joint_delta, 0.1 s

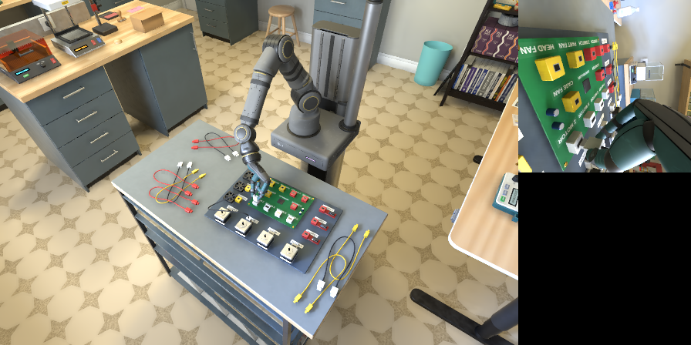R joints 36 22 35 119 71 34 -169, 510 96 914, 61 7 -79, -5 100 5, 7, tips 14 25 105, 14 50 106, 5 38 53. Torso joints 510. Base. Camera 1009 553 1758, -51 -45 -73, -62 78 -5

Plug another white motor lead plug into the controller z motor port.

R500507501500504495490493t502515495i502485494m500500500 B500500500
